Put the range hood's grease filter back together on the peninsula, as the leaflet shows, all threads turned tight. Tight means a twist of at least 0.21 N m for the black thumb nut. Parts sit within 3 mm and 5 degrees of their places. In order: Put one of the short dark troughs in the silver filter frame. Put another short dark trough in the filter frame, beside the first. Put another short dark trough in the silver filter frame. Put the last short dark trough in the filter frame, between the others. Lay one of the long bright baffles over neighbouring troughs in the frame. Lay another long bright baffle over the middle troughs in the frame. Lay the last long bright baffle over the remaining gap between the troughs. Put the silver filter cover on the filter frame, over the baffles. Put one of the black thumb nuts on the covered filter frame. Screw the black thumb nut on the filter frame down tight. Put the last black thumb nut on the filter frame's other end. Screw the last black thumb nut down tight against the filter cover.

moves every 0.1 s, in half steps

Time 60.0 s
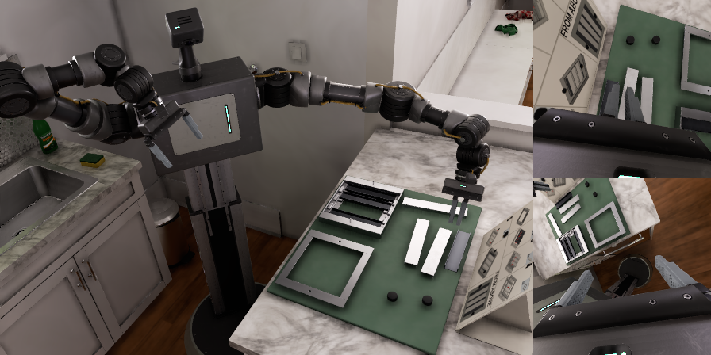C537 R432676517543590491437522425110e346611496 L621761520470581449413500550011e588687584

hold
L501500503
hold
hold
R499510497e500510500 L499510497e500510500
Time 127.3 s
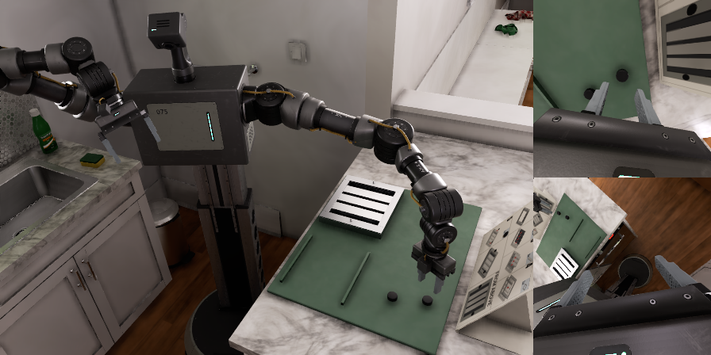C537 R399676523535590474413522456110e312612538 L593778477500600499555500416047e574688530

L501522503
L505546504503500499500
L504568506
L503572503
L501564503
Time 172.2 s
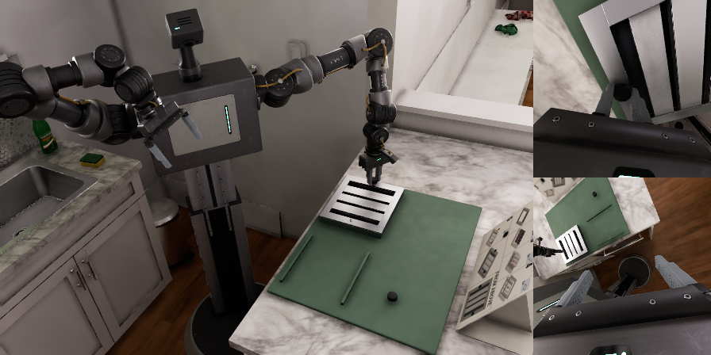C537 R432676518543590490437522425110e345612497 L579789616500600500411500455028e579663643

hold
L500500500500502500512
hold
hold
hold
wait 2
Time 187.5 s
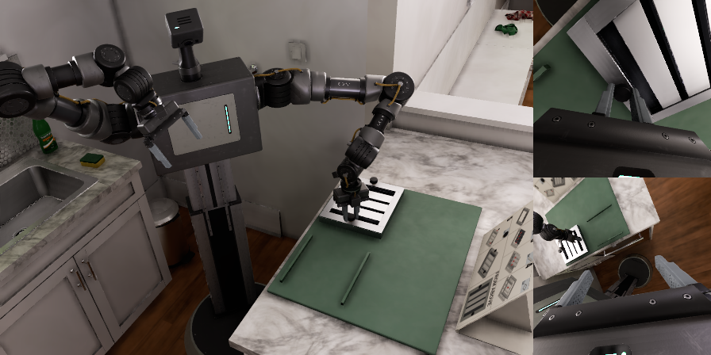C537 R432676518543590490437522425110e345612497 L550788564500600500599500516028e589685598

L500502500500614500500e501498498
L500502500500620500500
L500502500500622500500
L500502500500620500500
L498502499500620500500
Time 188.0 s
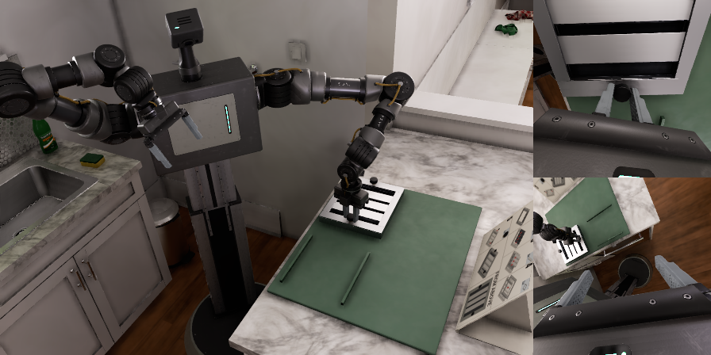C537 R432676518543590490437522425110e345612497 L550788564500600500565500424028e589685598

L498502499500620500500e503496497
L498502499500620500500
L498502499500622500500
L497502501500620500500
L497502501500622500500
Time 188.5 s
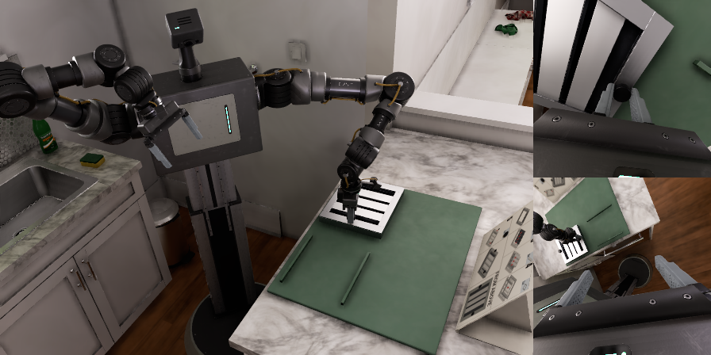C537 R432676518543590490437522425110e345612497 L550788564500600500467500406028e589685598

L497502501500620500500e503496499
L497502501500620500500
L497502501500620500500
L497502501500620500500
L499502502500620500500
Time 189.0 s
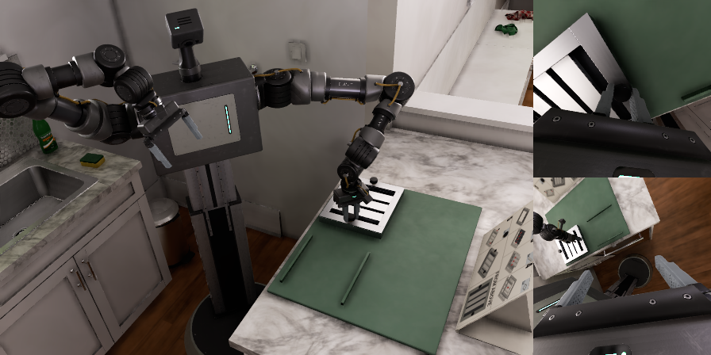C537 R432676518543590490437522425110e345612497 L550788564500600500402500480028e589685598

L499502502500622500500e501496498
L499502502500622500500
L499502502500620500500
L499502502500620500500
L499502502500620500500
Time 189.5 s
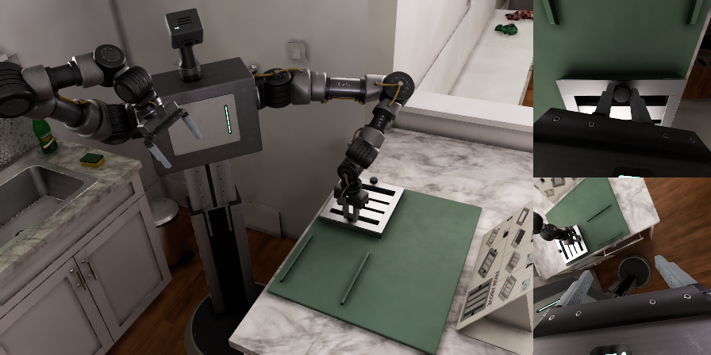C537 R432676518543590490437522425110e345612497 L550788564500600500434500575028e589685598

L499502502500620500500e499498496
L499502502500620500500
L499502502500618500500
L499502502500612500500
L500502500498574499500
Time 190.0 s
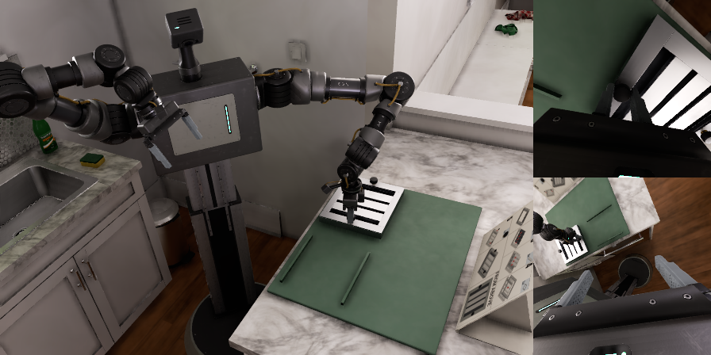C537 R432676518543590490437522425110e345612497 L550788564500600500527500596028e589685597

L500502500498532499500
hold
hold
L500502500500500500510
L500502500500500500509
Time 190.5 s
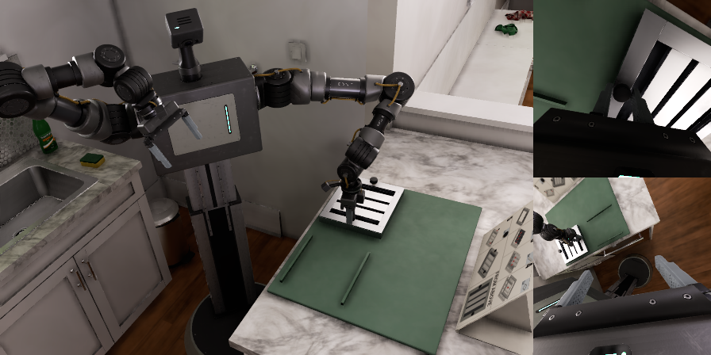C537 R432676518543590490437522425110e345612497 L550788564500600500534500594038e589685597

hold
hold
L500498500498492499500
L500498500500454500500e501496498
L500500500500410500500
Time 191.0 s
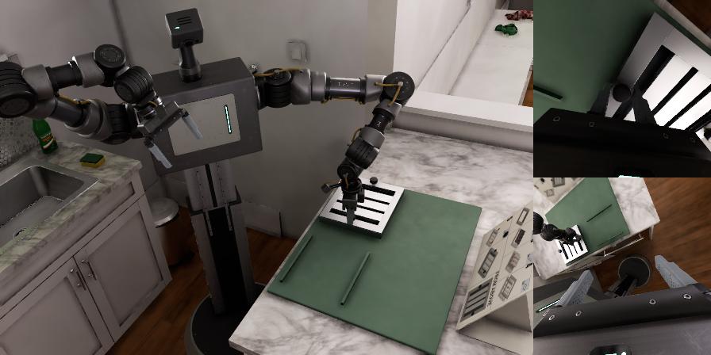C537 R432676518543590490437522425110e345612497 L550788564500600500514500599037e589685597

L500500500500386500500
L499500502500382500500
L500500500500382500500e502498501
L500500500500382500500
L498500499500382500500
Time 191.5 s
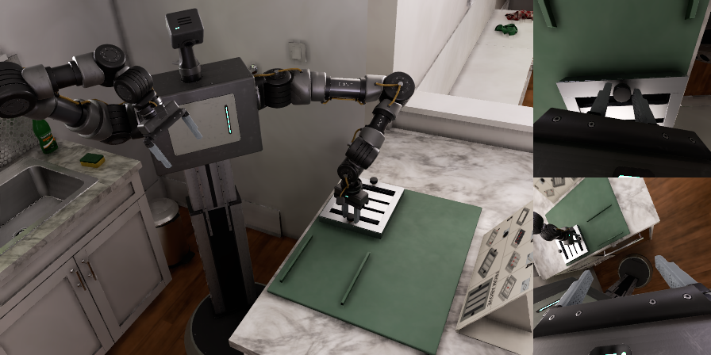C537 R432676518543590490437522425110e345612497 L550788564500600500423500564037e589685597

L498500499500382500500e501498498
L500500500500382500500
L500500500500382500500
L499502502500382500500
L500500500500382500500
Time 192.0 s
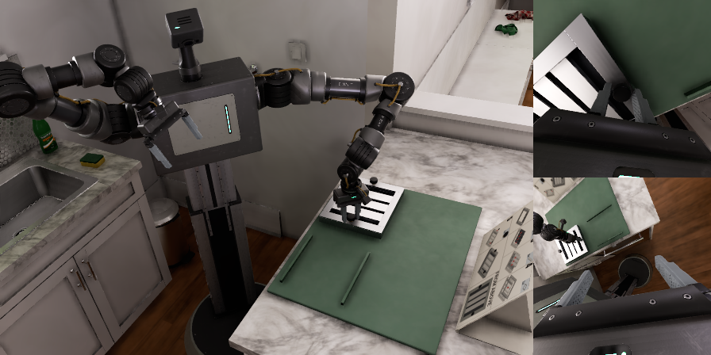C537 R432676518542590490437522425110e345612497 L550789564500600500406500466037e589685598

L500500500500384500500e501498498
L500500500500382500500
L500500500500382500500
L500498500500380500500
L500500500500382500500e499500497
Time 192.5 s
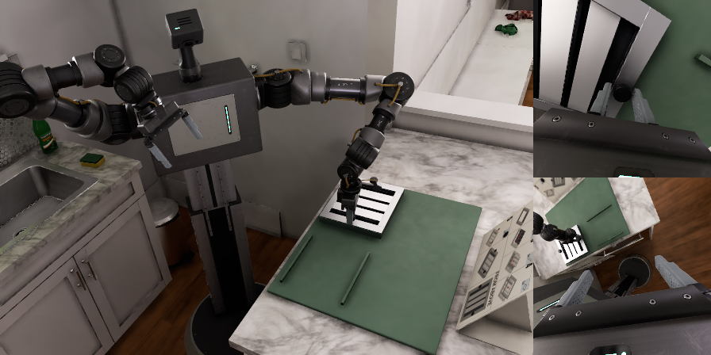C537 R432676518543590490437522425110e345612497 L550788564500600500480500402037e589685598

L500500500500382500500
L500500500500382500500
L500500500502384501500e500496494
L500500500500382500500
L500500500500382500500
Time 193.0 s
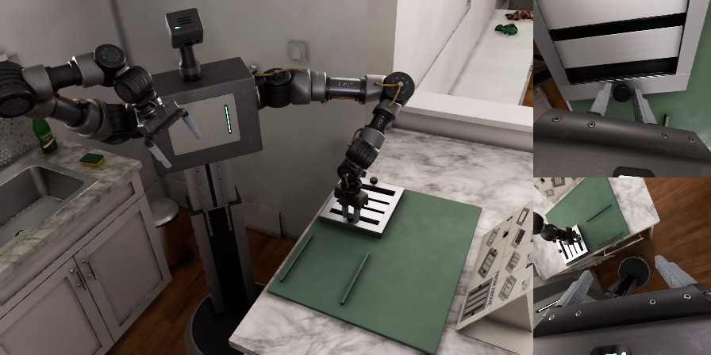C537 R432676518543590490437522425110e345612497 L550789564500600500574500432037e589685597

L497500501500382500500
L500500500500382500500
L500500500500382500500
L500500500500382500500e501496496
L500500500500382500500
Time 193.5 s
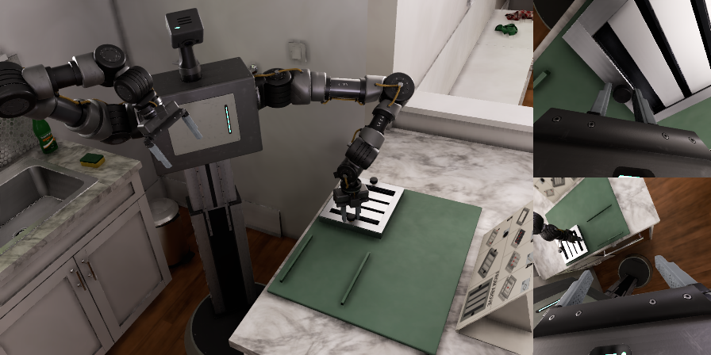C537 R432676518542590490437522425110e345612497 L550789564500600500596500528037e589686598

L500500500500388500500
L498500499499428502500
L500500500499470502500
hold
L500500500500500500500
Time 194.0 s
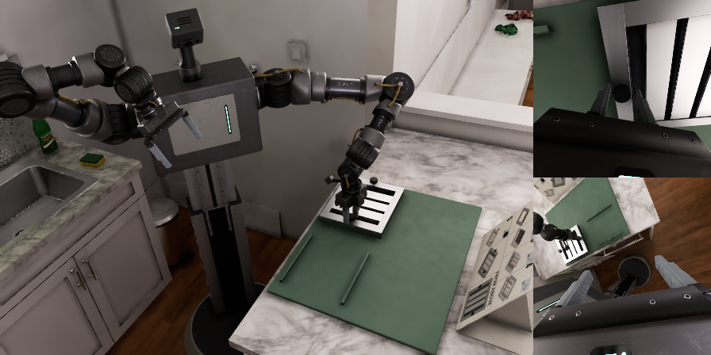C537 R432676518543590490437522425110e345612497 L550789564500600500576500565037e589685598

hold
hold
L500500500500500500463
hold
hold
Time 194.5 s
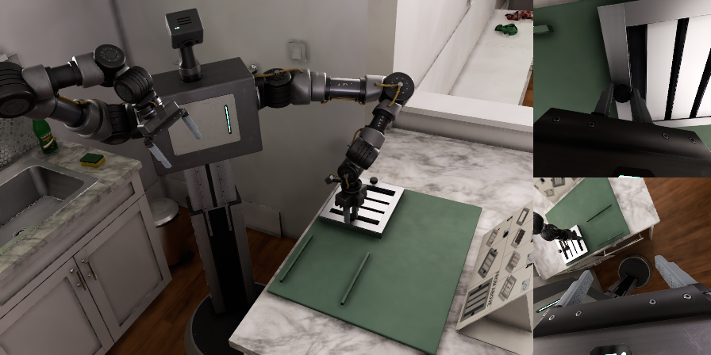C537 R432676518543590490437522425110e345612497 L550789564500600500576500565029e589686598

hold
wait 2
L499498502500524500500
L499500502500568500500
L499500502500602500500
L499500502500616500500e498496493
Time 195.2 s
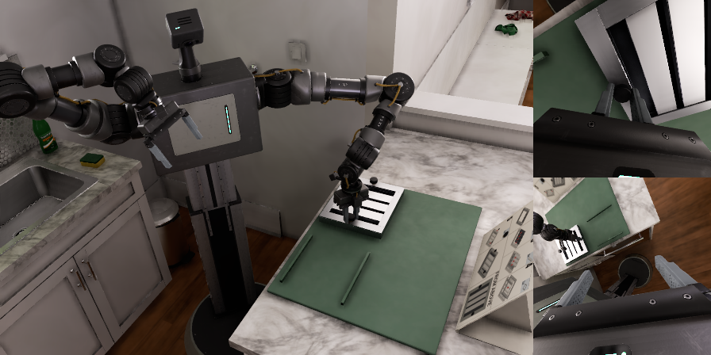C537 R432676518543590490437522425110e345612497 L550789564500600500595500531029e589686598

L499500502500616500500
L500500500500618500500
L500500500500618500500
L500500500498616499500
L499500502498616499500
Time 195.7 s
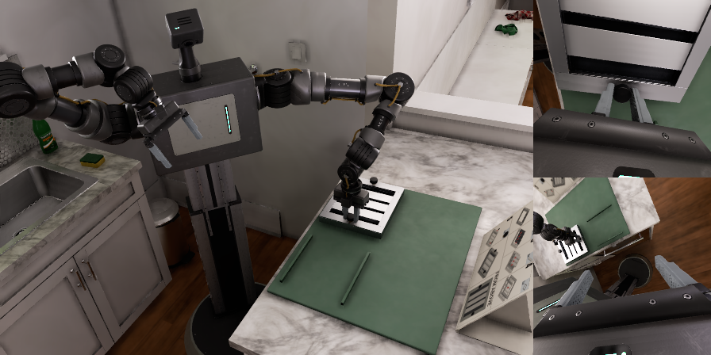C537 R432676518543590490437522425110e345612497 L550789564500600500576500435029e589686598

L499500502500618500500e499496496
L499500502500616500500
L499500502498618499500
L499500502498618499500
L499500502498618499500
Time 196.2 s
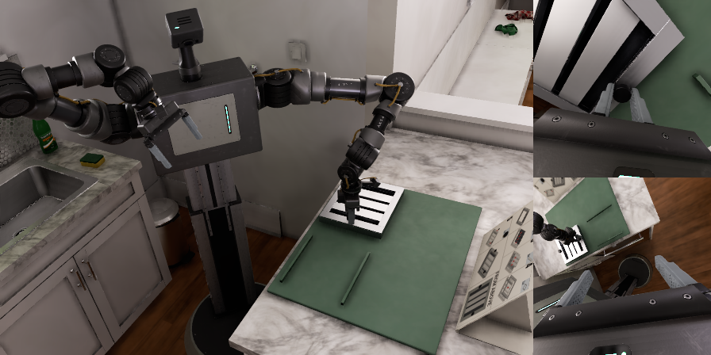C537 R432676518543590490437522425110e345612497 L550789564500600500485500401029e589685598

L500500500498618499500e501496498
L500500500498618499500
L500500500500616500500
L499500502500618500500
L499500502500616500500
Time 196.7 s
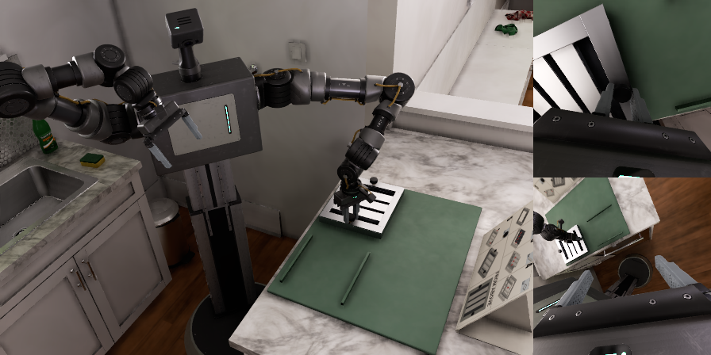C537 R432676518543590490437522425110e345612497 L550789564500600500408500462029e589685597

L499500502500618500500e501496498
L499500502500618500500
L499500502500618500500
L499500502500618500500
L499500502500616500500
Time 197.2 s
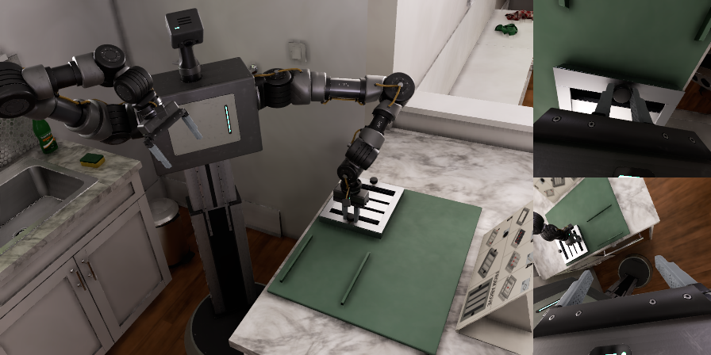C537 R432676518543590490437522425110e345612497 L550789564500600500420500560029e589685597

L499500502500616500500e501496498
L499498502500618500500
L499498502500618500500
L499500502500616500500
L499498502500594500500
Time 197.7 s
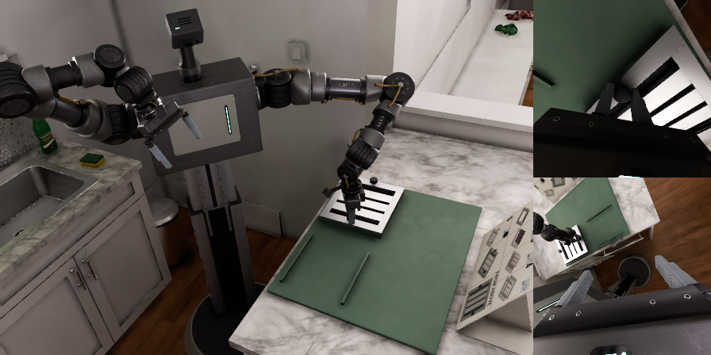C537 R432676518542590490437522425110e345612497 L550789564500600500509500600029e589685597

L499498502500550500500
hold
L500498500
L500498500500500500500
L500498500500500500510
L500498500500500500508
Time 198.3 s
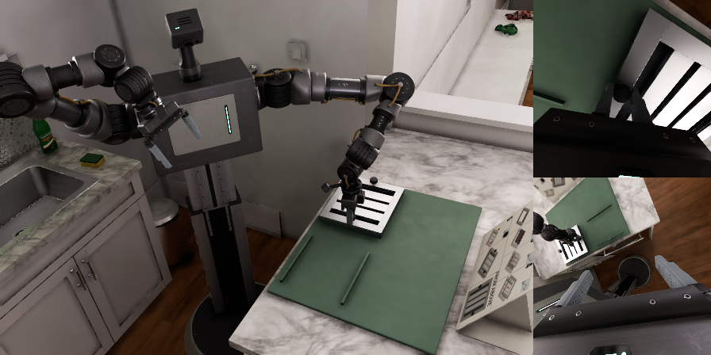C537 R432676518543590490437522425110e345612497 L550789564500600500530500595029e589685597

hold
hold
L500500500500492500500
L500500500500454500500e498496493
L500500500500412500500
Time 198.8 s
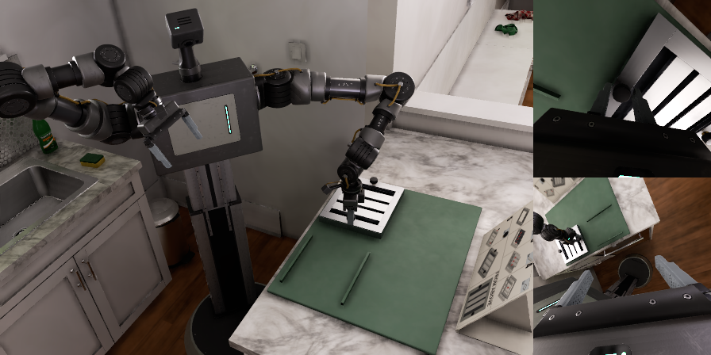C537 R432676518543590490437522425110e345612497 L550789564500600500511500599037e589685597

L498500499500388500500
L498500499500384500500
L499500502500382500500
L499500502500382500500e502498501
L500500500500380500500
